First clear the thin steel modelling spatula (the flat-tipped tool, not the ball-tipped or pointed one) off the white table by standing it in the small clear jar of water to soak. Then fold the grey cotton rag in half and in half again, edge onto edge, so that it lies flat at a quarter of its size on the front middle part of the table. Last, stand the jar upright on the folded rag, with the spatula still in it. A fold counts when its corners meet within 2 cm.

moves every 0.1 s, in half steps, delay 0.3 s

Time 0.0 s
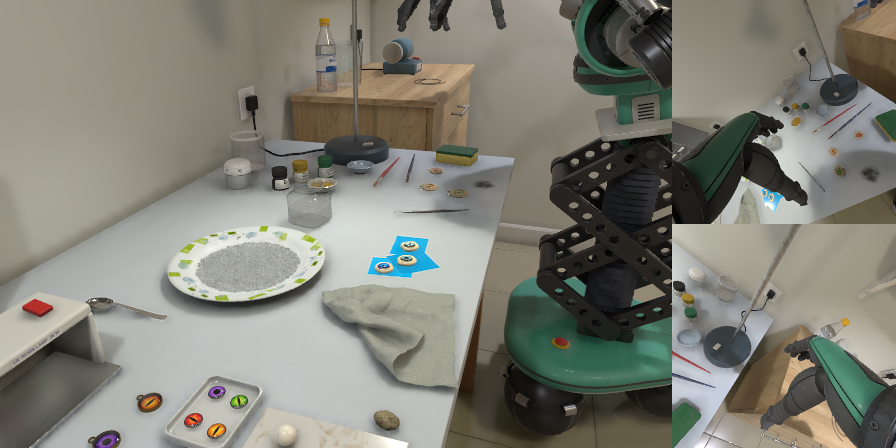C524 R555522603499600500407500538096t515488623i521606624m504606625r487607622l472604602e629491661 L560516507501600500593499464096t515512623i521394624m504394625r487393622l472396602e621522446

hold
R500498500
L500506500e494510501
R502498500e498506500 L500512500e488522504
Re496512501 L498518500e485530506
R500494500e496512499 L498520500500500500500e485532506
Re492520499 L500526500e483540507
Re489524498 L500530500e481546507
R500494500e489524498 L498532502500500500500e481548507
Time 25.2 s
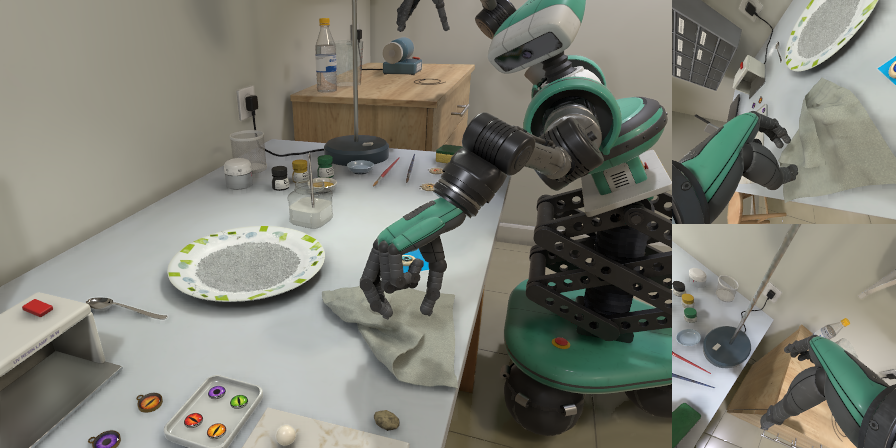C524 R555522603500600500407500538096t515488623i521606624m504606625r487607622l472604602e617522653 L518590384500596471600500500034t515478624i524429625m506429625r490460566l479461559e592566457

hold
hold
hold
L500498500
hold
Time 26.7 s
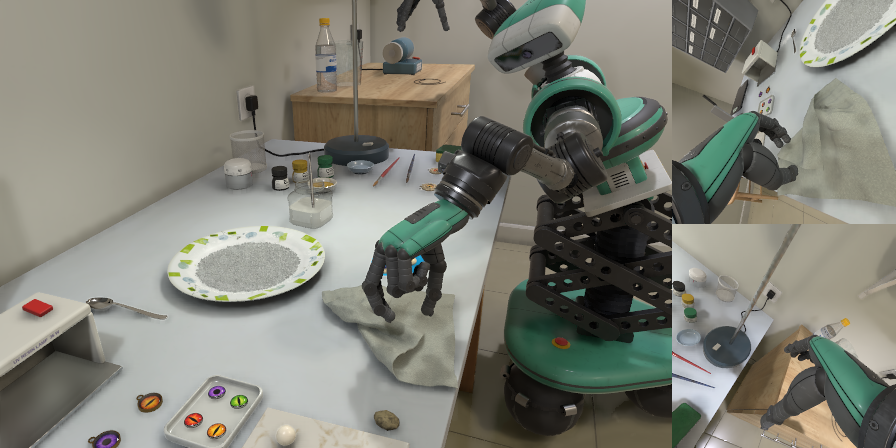C524 R555522603500600500407500538096t515488623i521606624m504606625r487607622l472604602e617522653 L518591384500597477598504520036t515479624i524428625m506428625r490460566l479461559e595572456

L502506500511464508500
L502506500512464510500
L502504502512464510500
L502506502509468509500
L502512502509474507500
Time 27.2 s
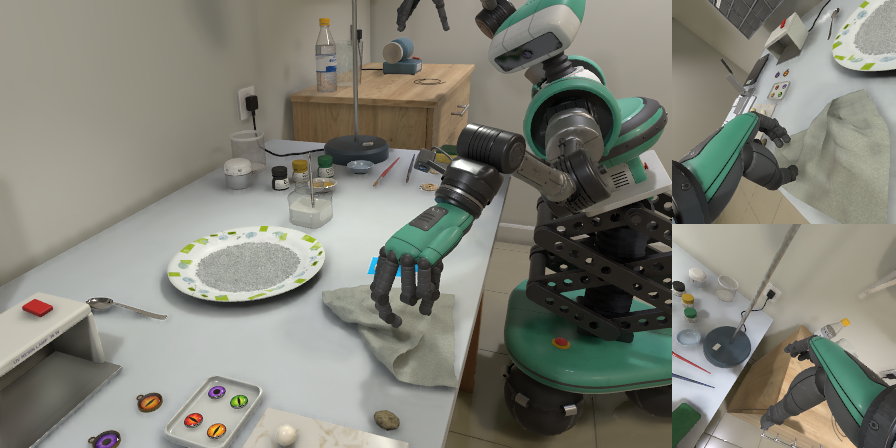C524 R555522603500600500407500538096t515488623i521606624m504606625r487607622l472604602e617522653 L519592384498599486585509552036t515479624i524428625m506428625r490460566l479461559e597578455

L502518500507482503500
L502522500502490502500
L502522500
L502518500
L500510500
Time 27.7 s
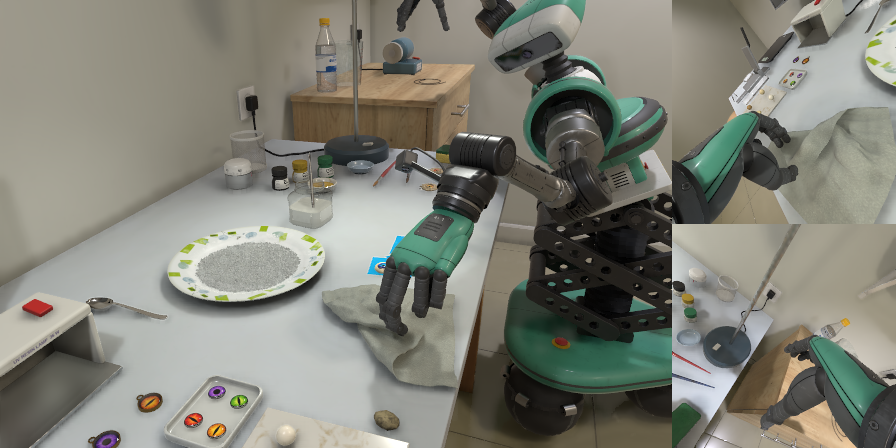C524 R555522603500600500407500538096t515488623i521606624m504606625r487607622l472604602e617522653 L519595385494600493568509573036t515479624i524428625m506428625r490460566l479461559e598581455

L500506500
hold
hold
hold
L500500500
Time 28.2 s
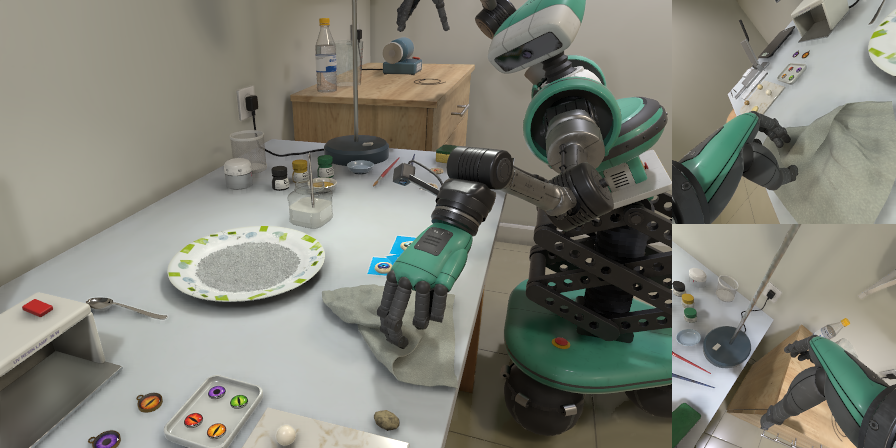C524 R555522603500600500407500538096t515488623i521606624m504606625r487607622l472604602e617522653 L519599385494600493567509574036t515479624i524428625m506428625r490460566l479461559e599584455

L500502500
L500504502
L500504502
L502504500
hold
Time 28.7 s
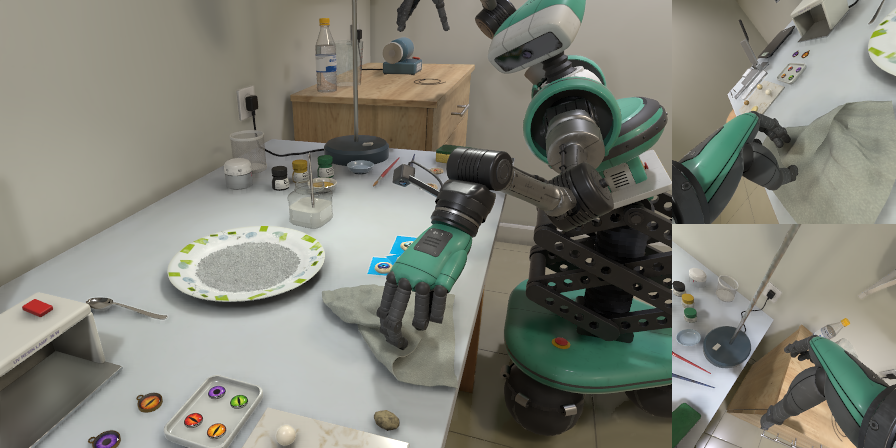C524 R555522603500600500407500538096t515488623i521606624m504606625r487607622l472604602e617522653 L519599385494600493567509574036t515479624i524428625m506428625r490460566l479461559e599584455

L500500500
hold
hold
Lt500501500
hold
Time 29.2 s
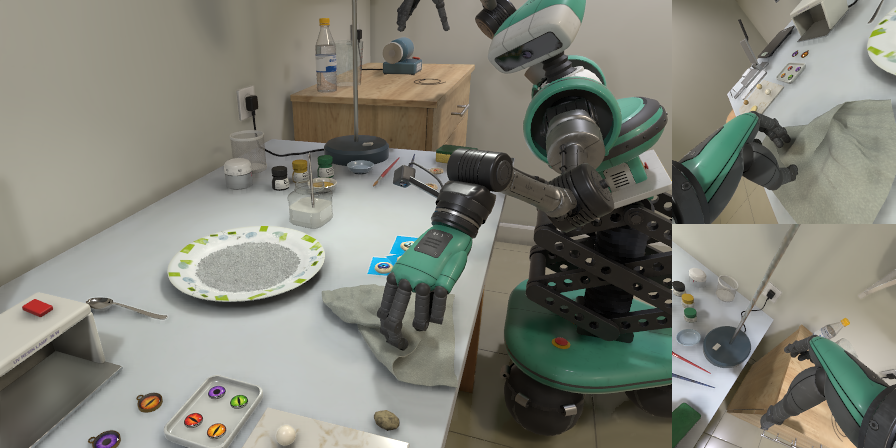C524 R555522603500600500407500538096t515488623i521606624m504606625r487607622l472604602e617522653 L519600385494600493567509574035t515478624i524428625m506428625r490460566l479461559e599585455

Lt500502500
L502500500t500497500i500504500m500504500
L504500501t500496500i500505500m500505500
L505502503i500505500m500505500
L505500503t500496500i500505500m500505500
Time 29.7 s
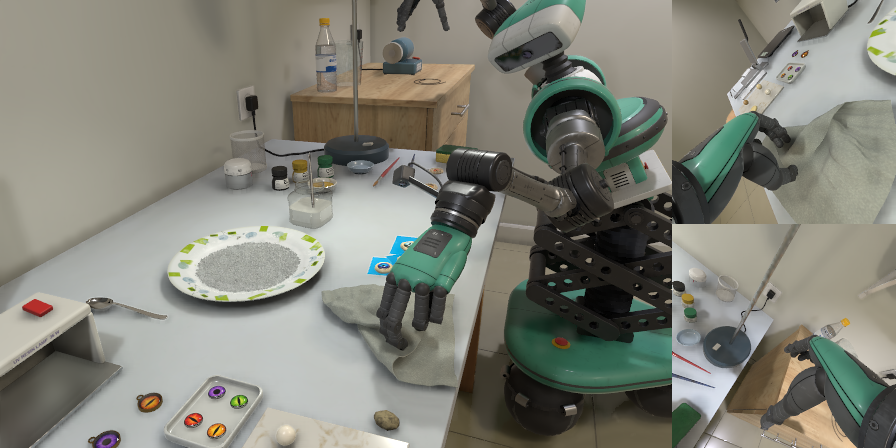C524 R555522603500600500407500538096t515488623i521606624m504606625r487607622l472604602e617522653 L519600385494600493567509574035t515478624i524428625m506428625r490460566l479461559e599585455

L505500505t500496500i500505500m500505500
L505502505i500505500m500505500
L507502505t500496500i500505500m500505500
L505500505t500497500i500505500m500505500
L505500505t500497500i500506500m500505500
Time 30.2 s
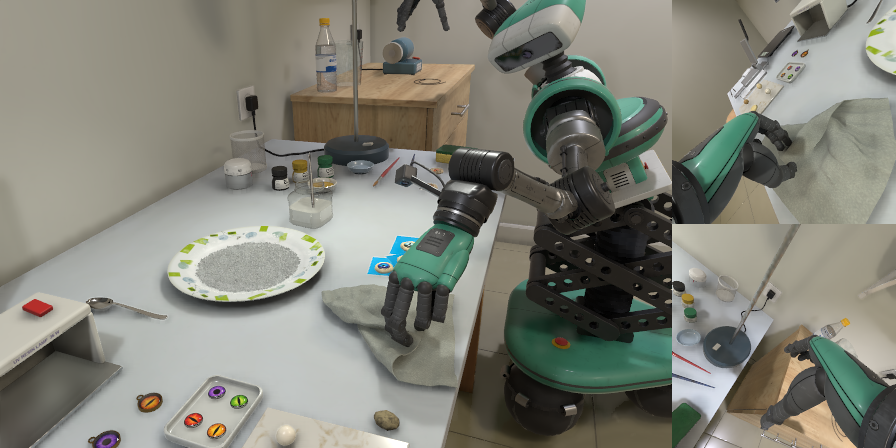C524 R555522603500600500407500538096t515488623i521606624m504606625r487607622l472604602e617522653 L520600386494600493567509574023t515473624i524435626m506435625r490460566l479461559e600586455

L505500505t500497500i500506500m500505500
L505500505t500497501i500506500m500505500
L505500503t500497501i500506500m500505500
L505500503t500497501i500506500m500505500
Lt500495500i500507499m500505500
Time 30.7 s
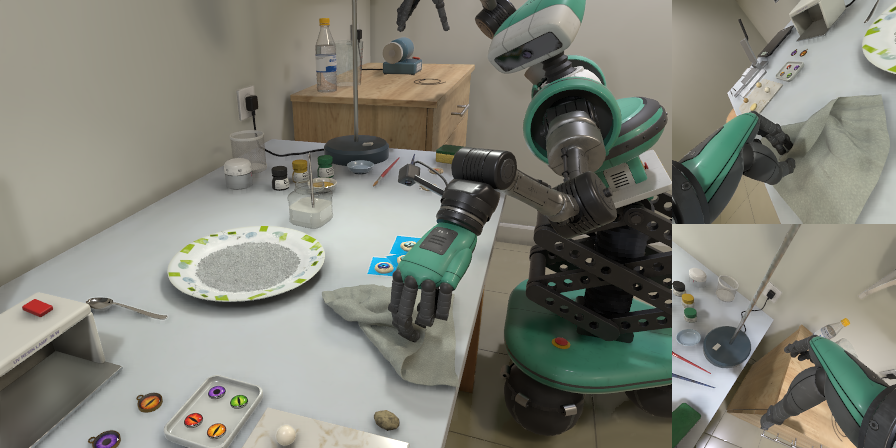C524 R555522603500600500407500538096t515488623i521606624m504606625r487607622l472604602e617522653 L521600387494600493567509574009t515467624i524443626m506442625r490460566l479461559e602588456

Lt500495500m500506500
Lt499494500m500505500
Lt499492499
Lt500491497i498504498m499505497r500500499
Lt501484494i497508497m499509495r500500497l500499498
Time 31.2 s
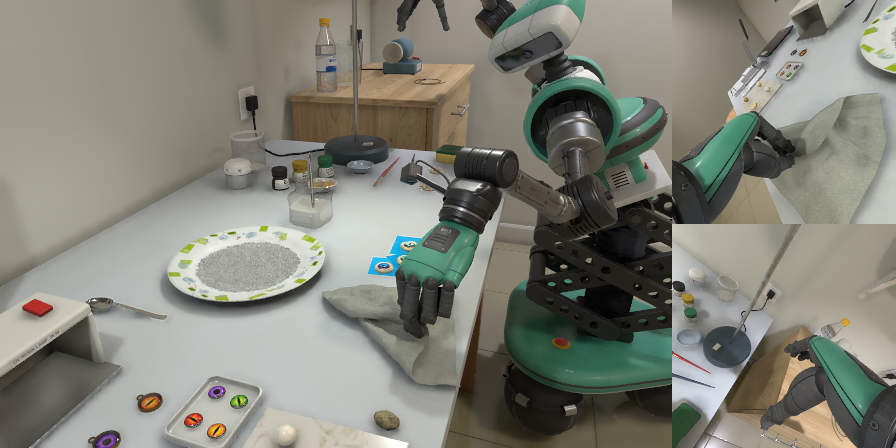C524 R555522603500600500407500538096t515488623i521606624m504606625r487607622l472604602e617522653 L522600388494600493567509574000t516463625i525450626m507449626r490460566l479461559e602589456

Lt502478491i496511495m498512493l500500497
L500498500i496511496r500500497
L500494500r500500497l501500498
L498486498498502502500r500500497l501499498
L495478497497504505500r500500497l501499498
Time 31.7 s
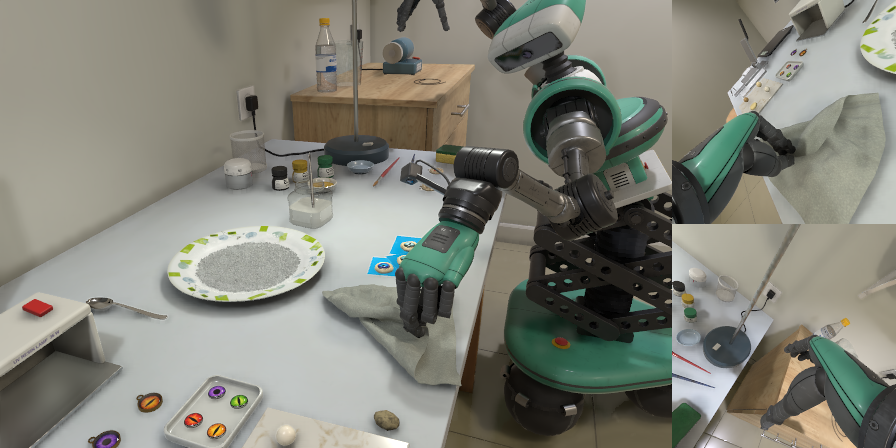C524 R555522603500600500407500538096t515488623i521606624m504606625r487607622l472604602e617522653 L522600388494600493567509574000t515462625i525451625m507450627r490460564l479460558e602589456

L493474495493508507500r500500497l500500498
L493476495490512512500l500500498
L495482497492510511500r500499497l500500498
L495486497493508507500l500499498
hold
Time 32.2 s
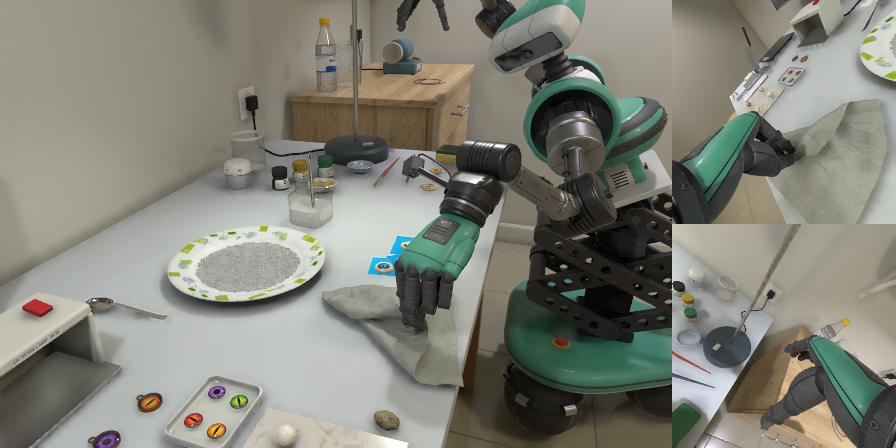C524 R555522603500600500407500538096t515488623i521606624m504606625r487607622l472604602e617522653 L521597388492599492568512572000t515462625i524450626m504452626r490460560l479460555e602588456

L500498500498502502500r499499499l500499499
Ll500499499
Lr499499499
L500498500r500499499
Lr500498499
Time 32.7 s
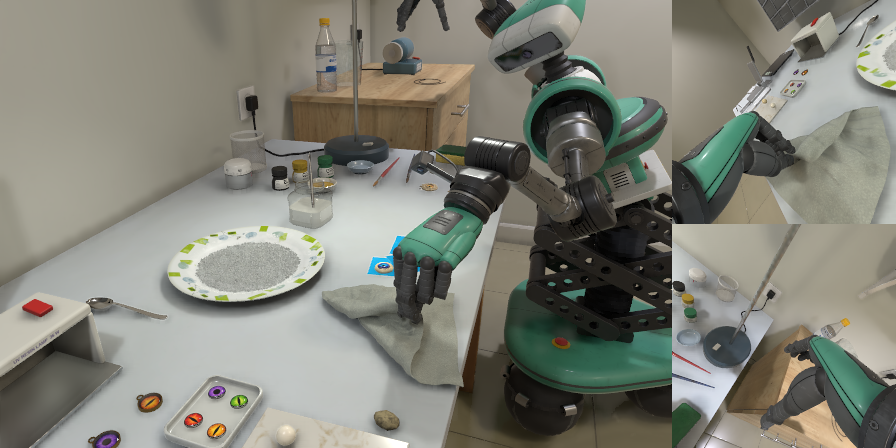C524 R555522603500600500407500538096t515488623i521606624m504606625r487607622l472604602e617522653 L519593387485598486572520566000t515462625i524450626m504452626r490459557l479459552e602590456

L495494497498502502500
L489490492497504505500
L482486487493506507500
L475482482489508510500
L466484479488508514500
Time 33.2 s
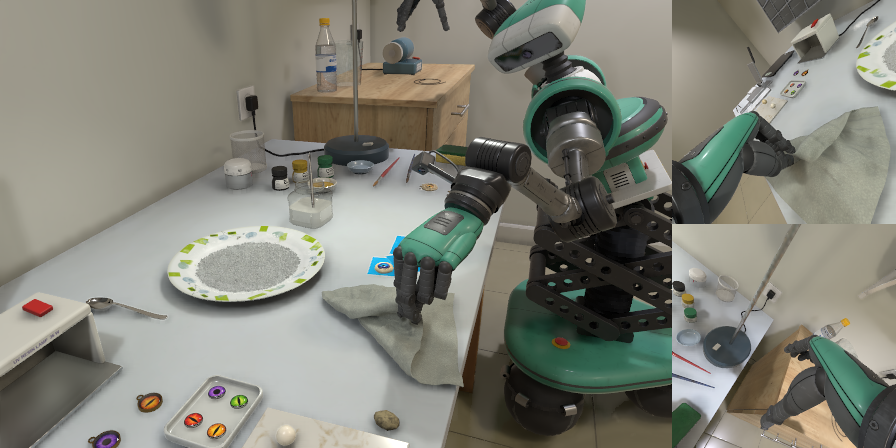C524 R555522603500600500407500538096t515488623i521606624m504606625r487607622l472604602e617522653 L519593386484598486572521566000t515462625i524450626m504452626r490457556l478458551e602590456

L460488478488506514500
L458498476488504516500
L458504476486502516500
L462512478486500516500
L465514481488500516500
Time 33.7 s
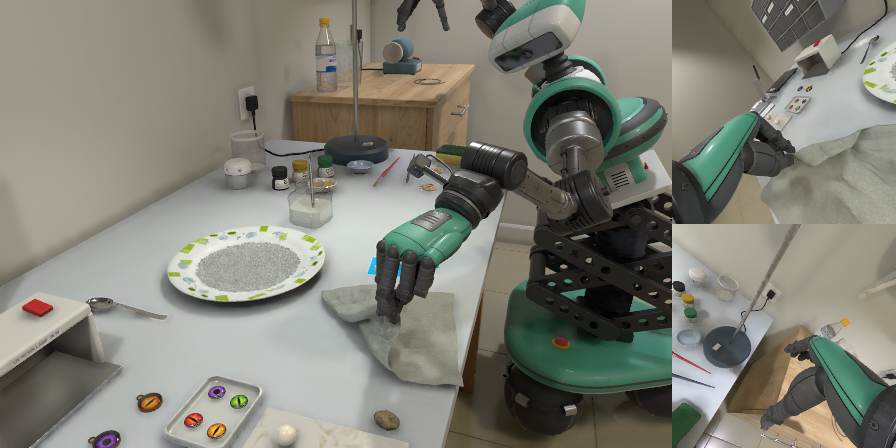C524 R555522603500600500407500538096t515488623i521606624m504606625r487607622l472604602e617522653 L511590381474594480574533559000t515462625i524450626m504452626r490457556l478458551e600586456

L469518483490500514500
L473520484490500512500
L478520487492500511500
L482518491493500509500
L491514493
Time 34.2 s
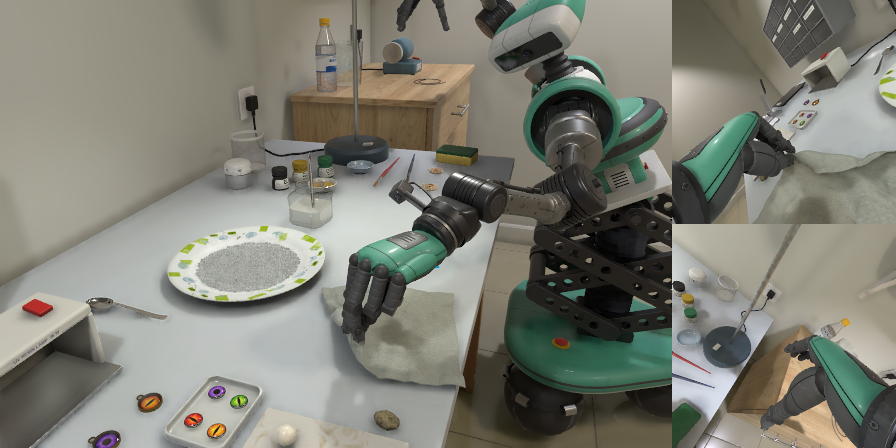C524 R555522603500600500407500538096t515488623i521606624m504606625r487607622l472604602e617522653 L501592375462588470569548554000t515462625i524450626m504452626r490457556l478458551e597584456

L495508497499500504500
L498502500498500502500
hold
hold
hold
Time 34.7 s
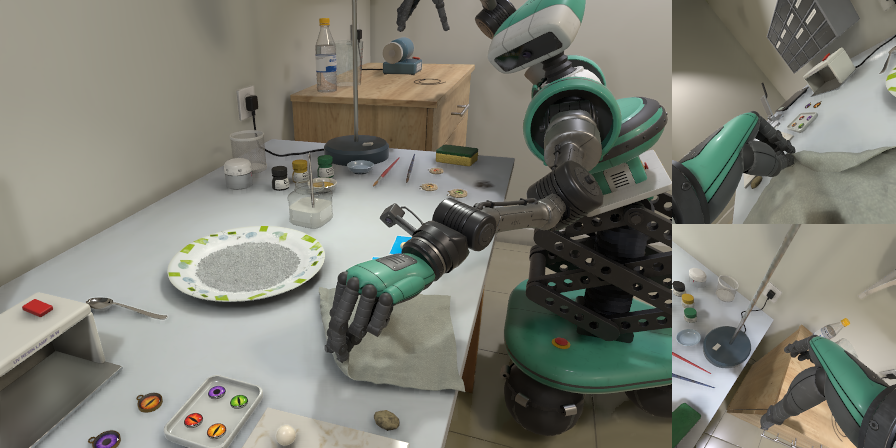C524 R555522603500600500407500538096t515488623i521606624m504606625r487607622l472604602e617522653 L497597373456583466566555551000t515461625i524450626m504452626r490457556l478458551e595584457

L494498499t502482493i498508497m501507496r500500501l500500501
L488498500t501497497i501493501m502494499r500501502l501502502
L486498498t500514499i501481501m501477500r500501505l500501504
L486498498t500520500i500477500m502478500r500502505l500502505
L484498501t500522500i500479498m501477500l500501504
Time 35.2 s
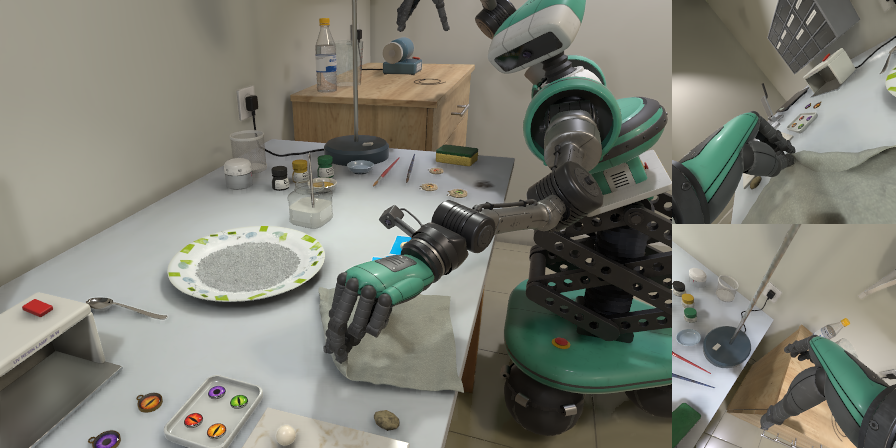C524 R555522603500600500407500538096t515488623i521606624m504606625r487607622l472604602e617522653 L496597373456583466565556551000t515461625i524450626m504452626r490457556l478458551e595584457

L486498500500500502500t500512500i499488498m501489500r500500502l500500502
L484500503t500504500m500495500r500500502l501500502
L488498500r500500502
L495486497498500500500r500500502
L501476496r500500502l500500502
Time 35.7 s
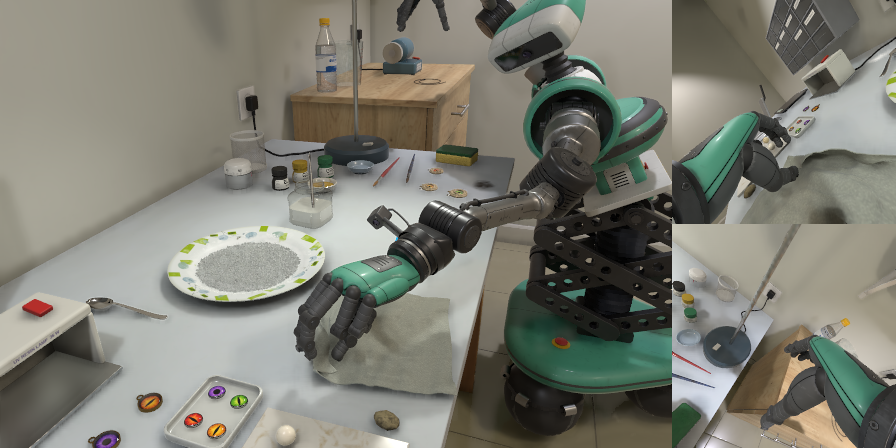C524 R555522603500600500407500538096t515488623i521606624m504606625r487607622l472604602e617522653 L492596373456583465565556551041t515481624i524426625m506425625r490459562l478461557e591578458

L502472498
L500472500
Re500500500 L499476504r500501501e502496500
L499486508e508502497
L506476513500504502500e519516493
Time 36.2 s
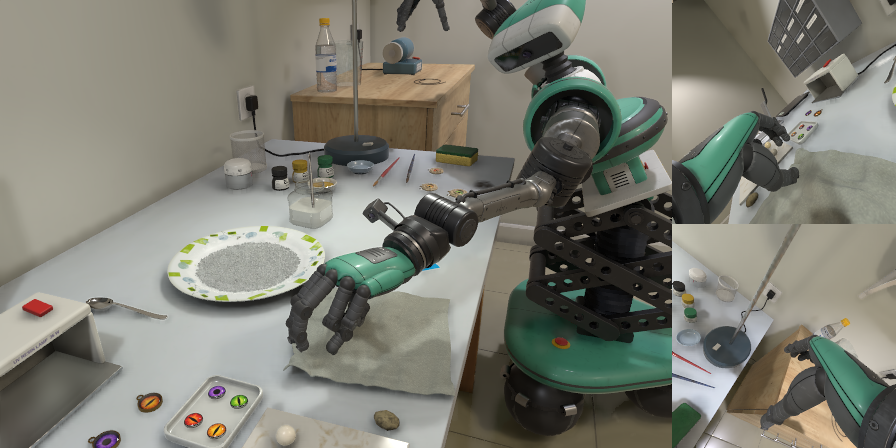C524 R555522603500600500407500538096t515488623i521606624m504606625r487607622l472604602e617522653 L491593372455582465565557551042t515482625i524425625m506424625r490459565l478461559e589573458

L525490516502504498500e518558497
L533486515502502498500e518568497
L544486521503504495500
L560494535505510491500
L572496545506514489500
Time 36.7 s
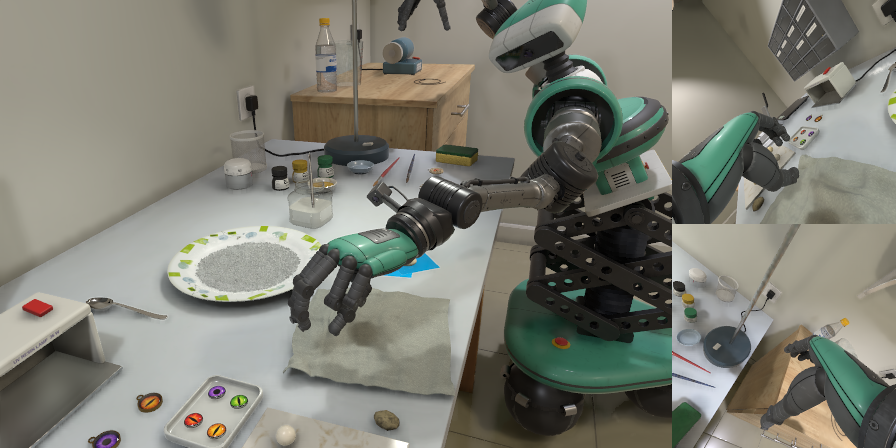C524 R555522603500600500407500538096t515488623i521606624m504606625r487607622l472604602e617522653 L492588375455583466566556549042t515482625i524425625m506424625r490460566l478461560e592578458

L575502549508514489500
L571504549508514489500
L565506548508512489500
L554506544507510493500
L541508538505508495500
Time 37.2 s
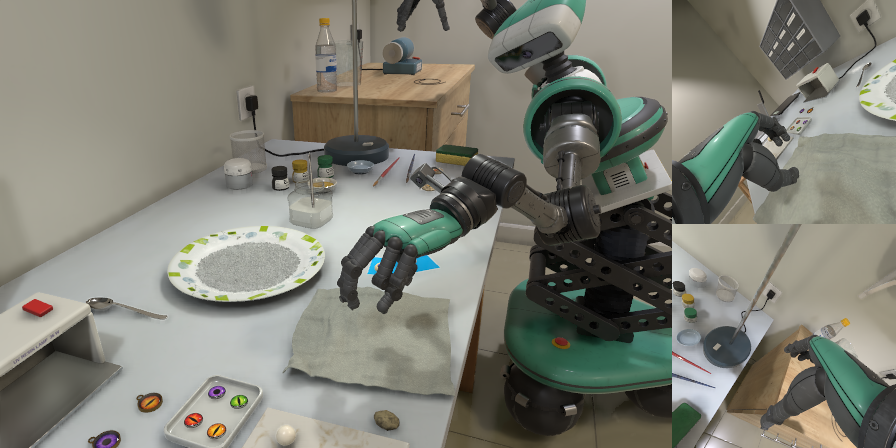C524 R555522603500600500407500538096t515488623i521606624m504606625r487607622l472604602e617522653 L508587384459587473574549546042t515482625i524425625m506424625r490460566l478461560e599596459

L527508530
L516506522
L508504513
hold
hold
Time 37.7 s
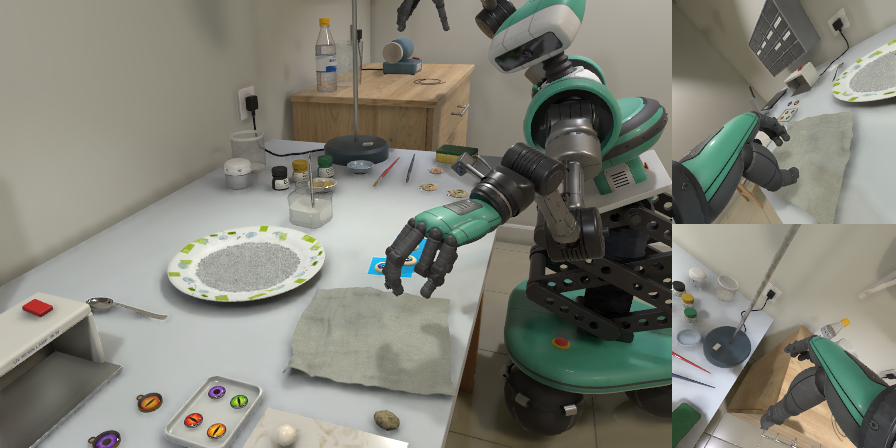C524 R555522603500600500407500538096t515488623i521606624m504606625r487607622l472604602e617522653 L521589395462590480580543543042t515482625i524425625m506424625r490460566l478461560e605606462

hold
L498504500
L498510502
L496520503
L494526503
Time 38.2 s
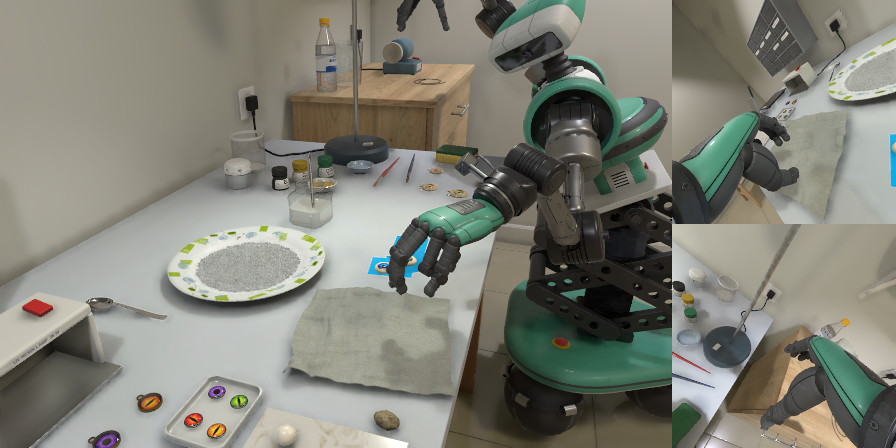C524 R555522603500600500407500538096t515488623i521606624m504606625r487607622l472604602e617522653 L522590396462591481580542543042t515482625i524425625m506424625r490460566l478461560e606607462

L496526503
L498522502498500498500
L498512502
L500508500500500500500
hold
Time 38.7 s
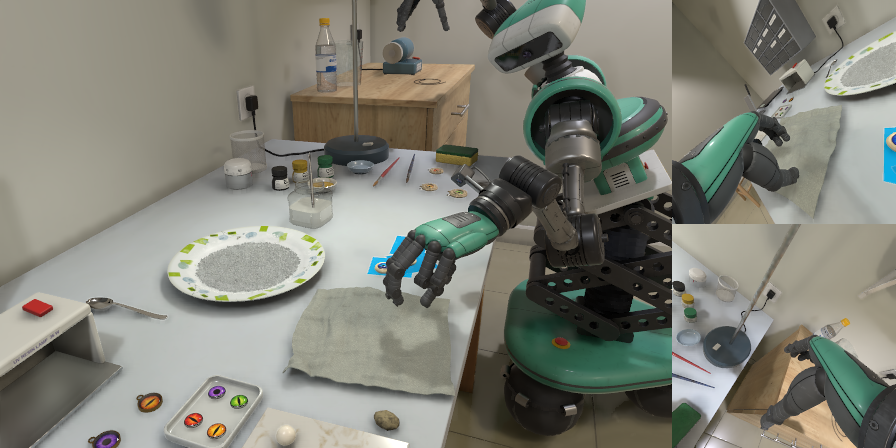C524 R555522603500600500407500538096t515488623i521606624m504606625r487607622l472604602e617522653 L521595397462591481580542543042t515482625i524425625m506424625r490460566l478461560e607610464

hold
hold
L500502500
L500506500
L500508500
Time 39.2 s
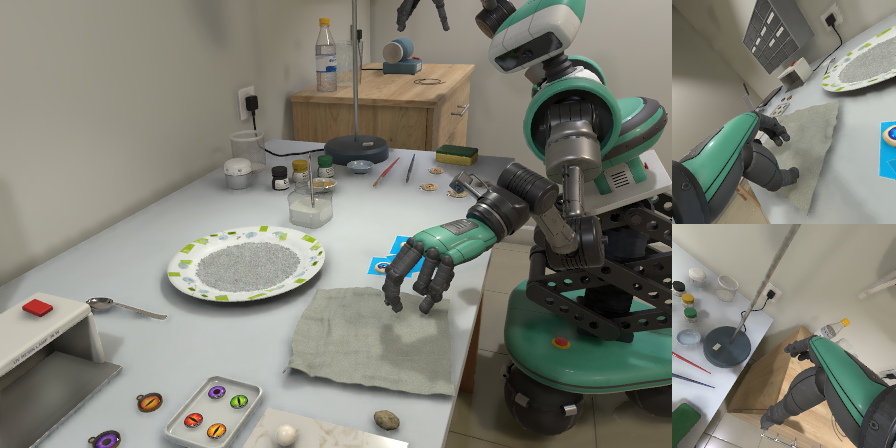C524 R555522603500600500407500538096t515488623i521606624m504606625r487607622l472604602e617522653 L521597397463591480580542542042t515482625i524425625m506424625r490460566l478461560e607611464

hold
L502506500
L508506499
L515504495t500502500
L523504494t499504500
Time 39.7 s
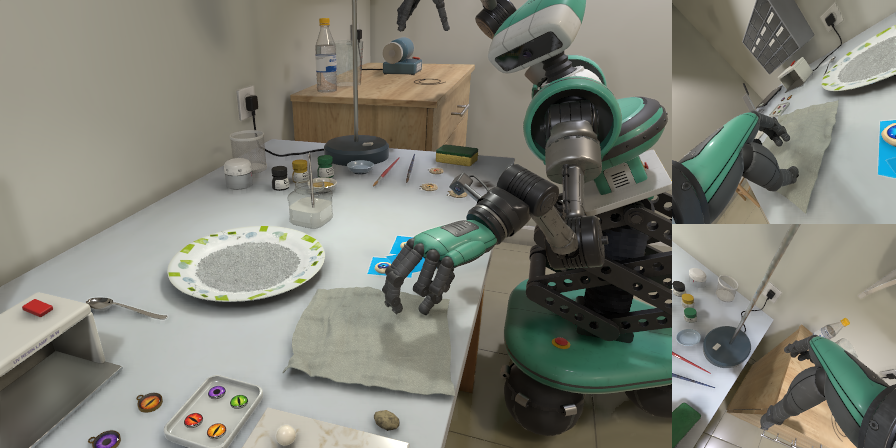C524 R555522603500600500407500538096t515488623i521606624m504606625r487607622l472604602e617522653 L521598397463591480580542542041t515481624i524425625m506424625r490460566l478461560e607611465

L532504495
L538504494t499505500
L538504494t499506500
L536504494t499506501
L530504495t499506501
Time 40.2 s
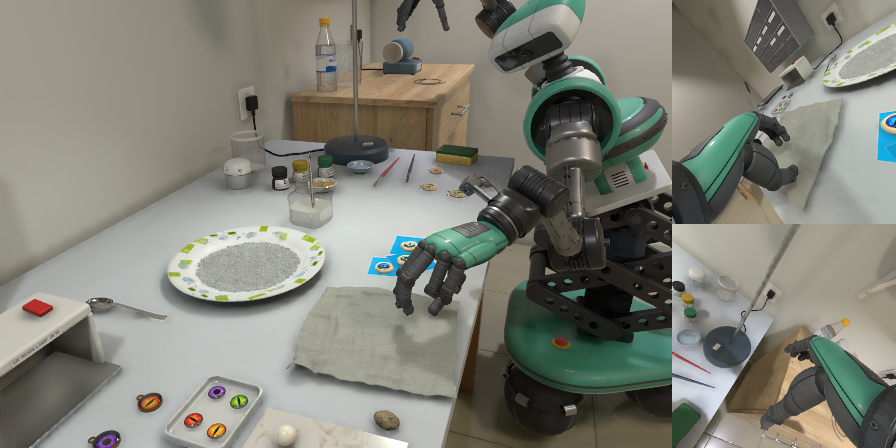C524 R555522603500600500407500538096t515488623i521606624m504606625r487607622l472604602e617522653 L525598396463591480580542542039t515479624i524425625m506424625r490460566l478461560e609613465

L520504497t499506501
L512506498t499507501
Lt499507501
hold
Lt499508501
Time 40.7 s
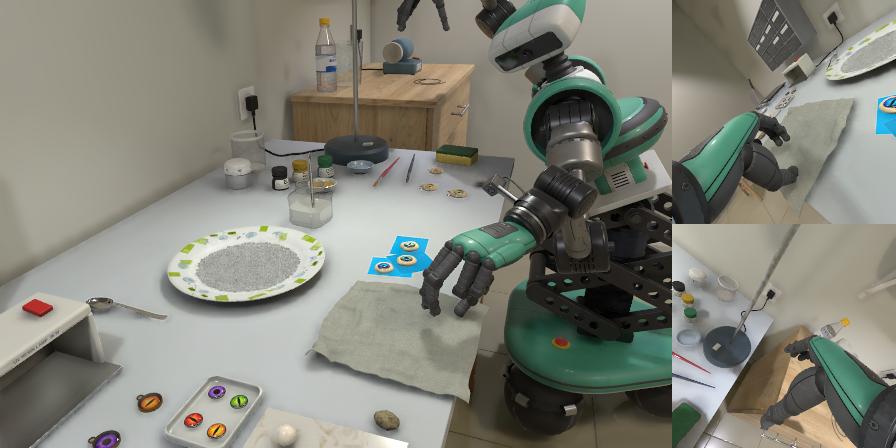C524 R555522603500600500407500538096t515488623i521606624m504606625r487607622l472604602e617522653 L533598395462590480580543542040t515480624i524425625m506424625r490460566l478461560e612615466

hold
L500504498t500501500m500501500
L500498498t500495499i500502500m500503499r500500499l501500499
L502490500t501487497i500506499m500506498r500500497l501500497
L506478501496502503500t501481496i499509499m500509498
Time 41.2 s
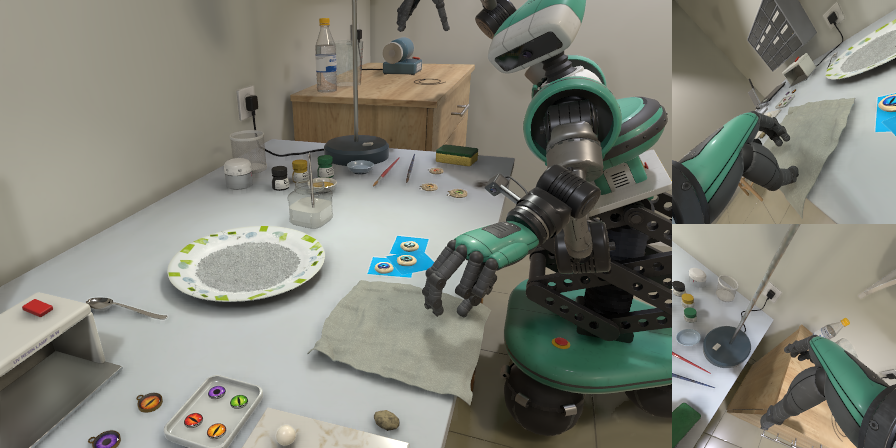C524 R555522603500600500407500538096t515488623i521606624m504606625r487607622l472604602e617522653 L534598395462590480580543542040t515480624i524425625m506424625r490460566l478461560e612615466

L515472504491504508500t500504501i500500501m500499501r500500501l500500501
L525480506486504514500l500500502
L534490509483506519500
L542498507479510524500r500500501
L544500509476512526500
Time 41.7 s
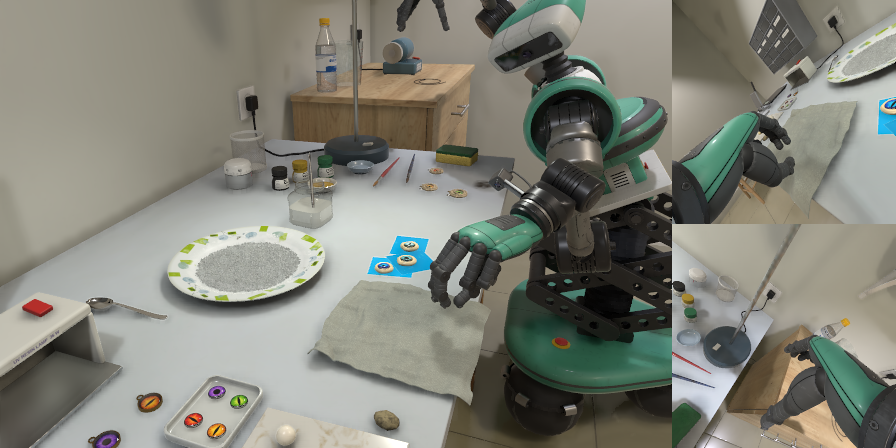C524 R555522603500600500407500538096t515488623i521606624m504606625r487607622l472604602e617522653 L535594395461589478580545540020t516466622i523431625m506432624r490460563l479461557e612615466

L546502509476510526500
L546500509476510524500
L544502509476510524500
L542506507476510526500
L539510506476510526500
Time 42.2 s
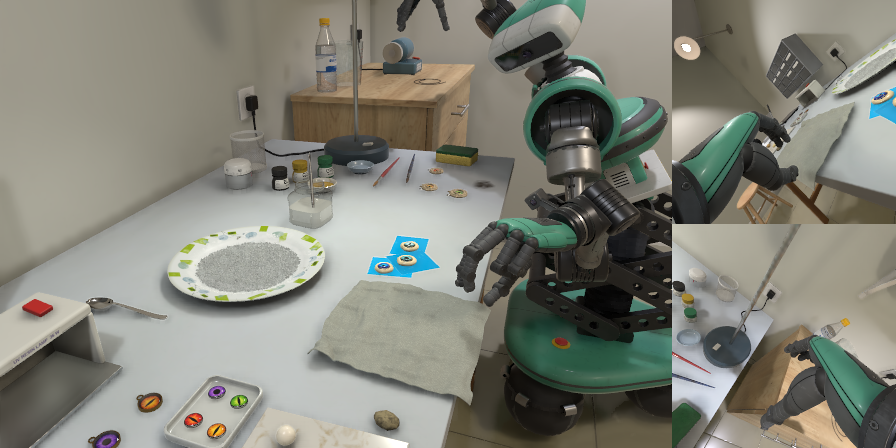C524 R555522603500600500407500538096t515488623i521606624m504606625r487607622l472604602e617522653 L543593397443575468572565525038t515479625i523427626m506427625r490460566l479461559e617626475

L533522505476510524500
L525536502476512524500
L512546500477510522500
L498544500481508519500
L486534502488506514500
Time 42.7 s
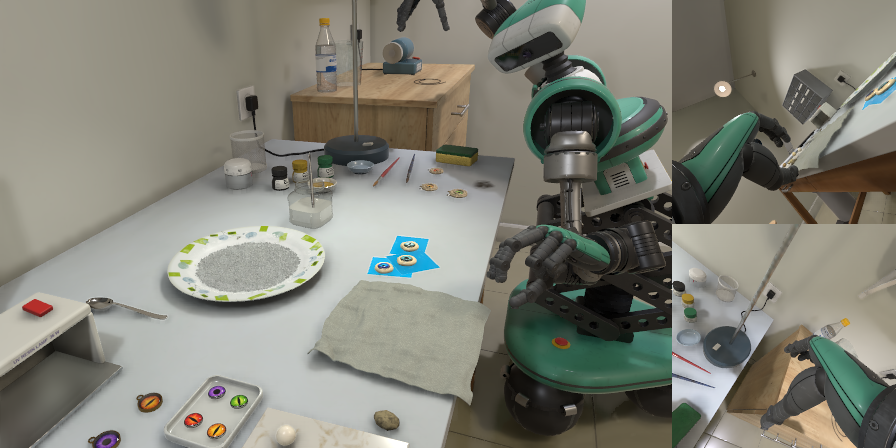C524 R555522603500600500407500538096t515488623i521606624m504606625r487607622l472604602e617522653 L554594399423549459554584500038t515480625i523427626m506426625r490460566l479461559e618633486

L476520502493504507500
L472508502
L472500502
L478498503
L488500502
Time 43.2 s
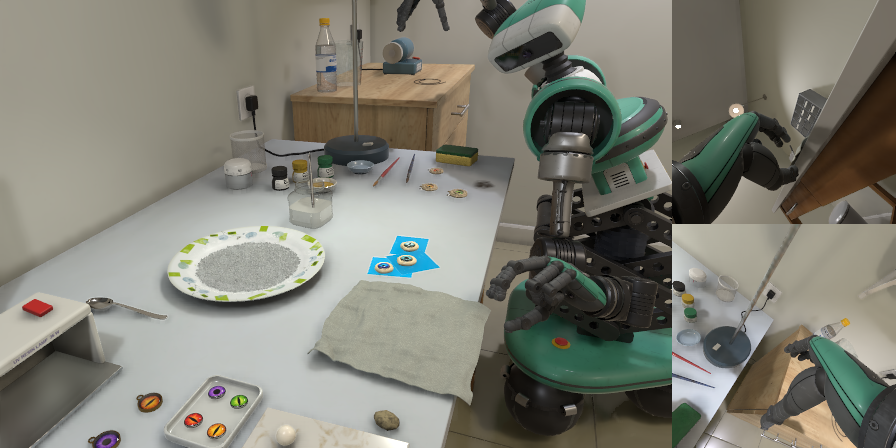C524 R555522603500600500407500538096t515488623i521606624m504606625r487607622l472604602e617522653 L552603399414530459540591485038t515480625i523427626m506426625r490460566l479461559e613635490

L494500501
hold
hold
hold
L502496500t500494500i500507500m500505500
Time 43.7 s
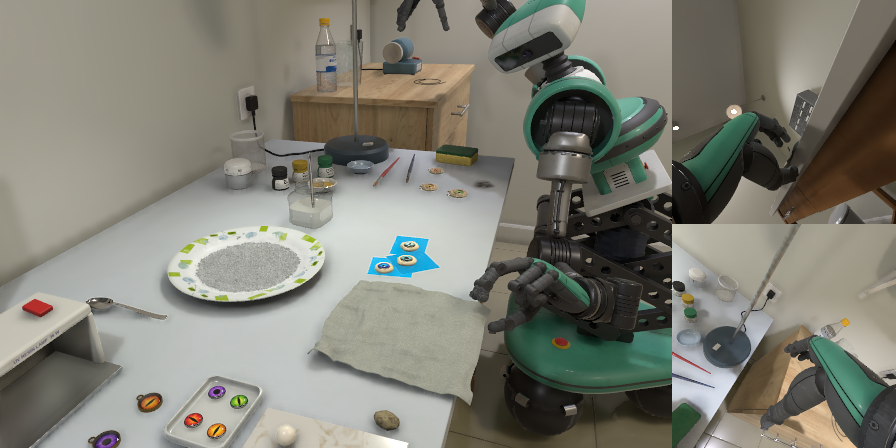C524 R555522603500600500407500538096t515488623i521606624m504606625r487607622l472604602e617522653 L547603400414531459540590484038t515480625i523427626m506426625r490460566l479461559e611635491

L500494500
Lt500494500i500507500m500505500
Lt500495500i500507500m500505500
Lt500495500i500507500m500505500
Lt500495500i500507500m500505500
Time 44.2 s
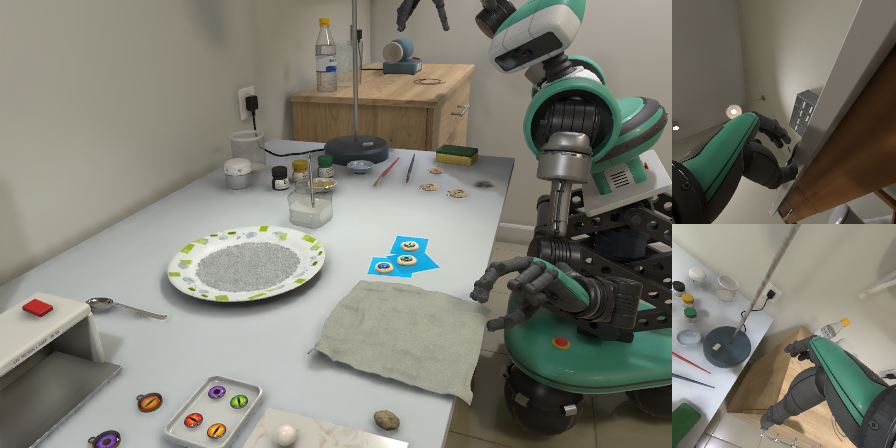C524 R555522603500600500407500538096t515488623i521606624m504606625r487607622l472604602e617522653 L547602400414531459540590484030t515476625i524432626m506430625r490460566l479461559e611635490

Lt500495500i500507500m500505500
Lt499495500i500507500m500505500
Lt499495500i500507499m500505500
Lt500495500i500508499m500505500
Lt500495500i500507499m500505500
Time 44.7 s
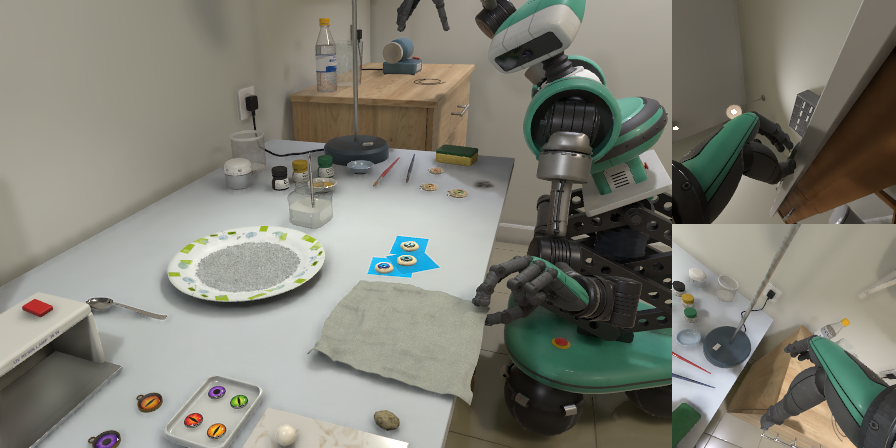C524 R555522603500600500407500538096t515488623i521606624m504606625r487607622l472604602e617522653 L547602400414531459540590484016t516469625i524441626m506436625r490460566l479461559e611635490

Lt500495500i500506499m500505500
Lt500494500m500506500
Lt500493500m500506500
Lt500492499m500506499
Lt501492499
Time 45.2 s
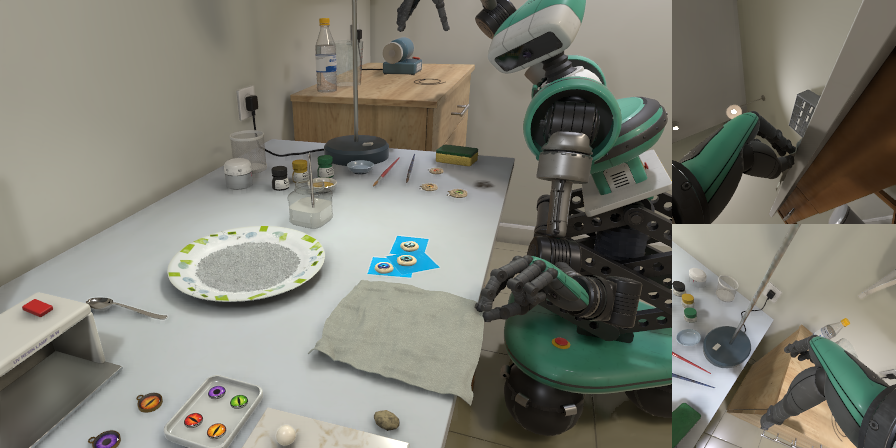C524 R555522603500600500407500538096t515488623i521606624m504606625r487607622l472604602e617522653 L547602400414531459540590484000t515462625i524451625m506445626r490460566l479461559e611635490

Lt502490496i498504498m500503498
L502498500t502483494i497507497m499506497r500500497l500500498
L502492500t503476491i496510496m499510495
L500484500r500500497l501500497
L498476498500498498500t504478492r500500497
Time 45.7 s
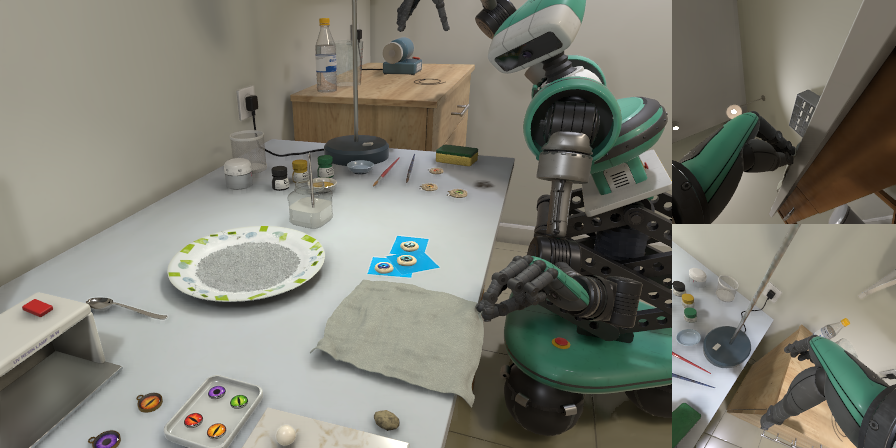C524 R555522603500600500407500538096t515488623i521606624m504606625r487607622l472604602e617522653 L547602400414531459540590484000t514460626i524452625m506450626r490460566l479461559e611635490

L491470497499496492500r500500497l501499498
L483466495497492484500l500500498
L472466492497490478500r500500497l500500498
L462468492496488472500l500500498
L456470491497486466500r500499497l500499498
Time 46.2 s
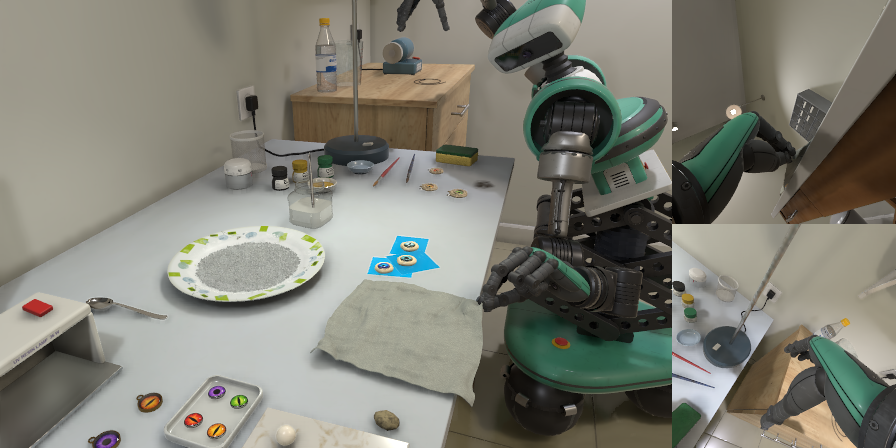C524 R555522603500600500407500538096t515488623i521606624m504606625r487607622l472604602e617522653 L547598400416533457542589484000t513457625i524453625m507450626r490460561l479460556e611634489

L456468491497484466500l500499498e502474459
L454470489495484466500l500499498e495468458
L452476490495484466500r499499499e491464457
L449480488497484466500l500499499
L445488487499484466500r500499499
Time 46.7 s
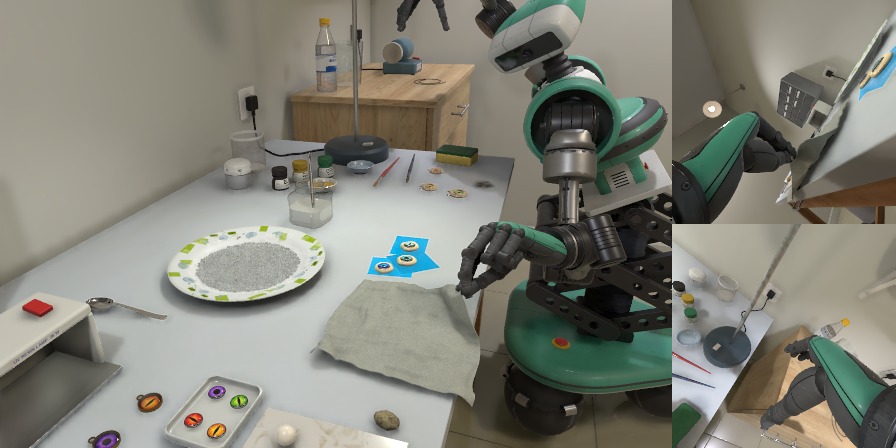C524 R555522603500600500407500538096t515488623i521606624m504606625r487607622l472604602e617522653 L538591397432551447566575488000t513457625i524453625m507450626r490459558l479459553e614629480

L441492485499484466500r500499499
L439498487499486466500
L438500492499488468500r500499499
L439504502499492470500
L443506513499500472500
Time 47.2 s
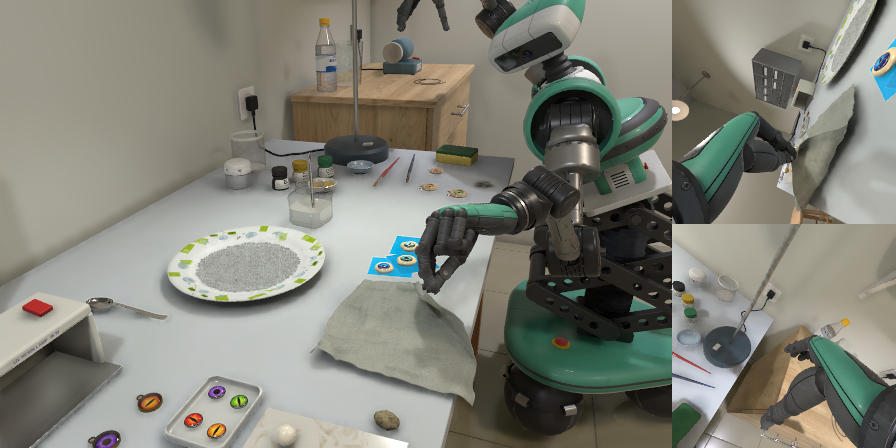C524 R555522603500600500407500538096t515488623i521606624m504606625r487607622l472604602e617522653 L525587393459567438586550497000t513457625i524453625m507450626r490458556l478458551e610617469

L450508528500508474500
L462508541498514478500
L476510551499520482500
L487510555500524486500
L495512558500524488500
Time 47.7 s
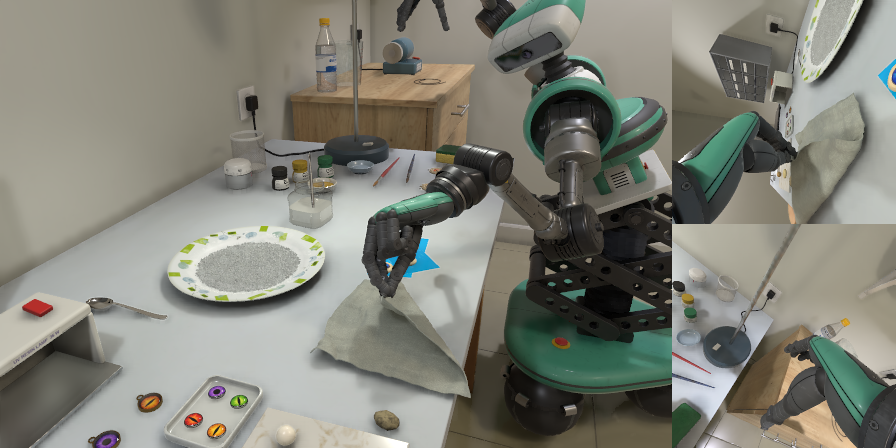C524 R555522603500600500407500538096t515488623i521606624m504606625r487607622l472604602e617522653 L511589394481574435597525500000t513457625i524453625m507450626r490457556l478458551e602603461

L503514554498524490500
L506516548498522490500
L506516539499520492500
L507518531499516494500
L508518525499514496500
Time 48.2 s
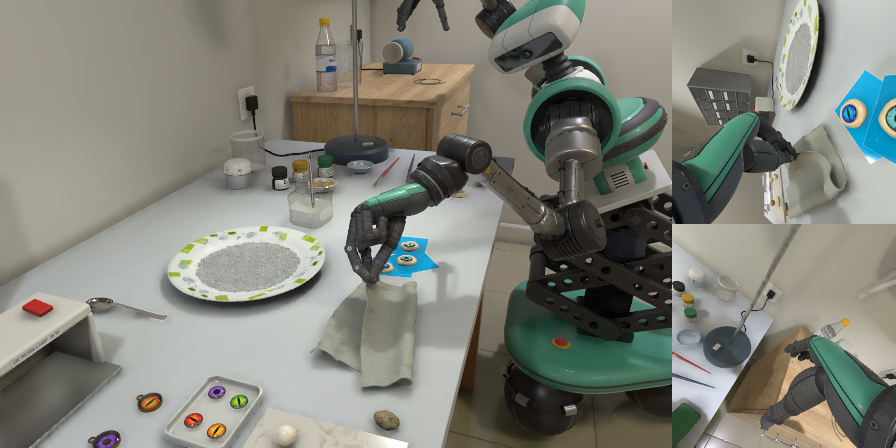C524 R555522603500600500407500538096t515488623i521606624m504606625r487607622l472604602e617522653 L508592408479575438597512481000t513457625i524453625m507450626r490457556l478458551e603603461

L507518517502510498500
L504514512
L503512506502502500500
L503506504500502500500
hold
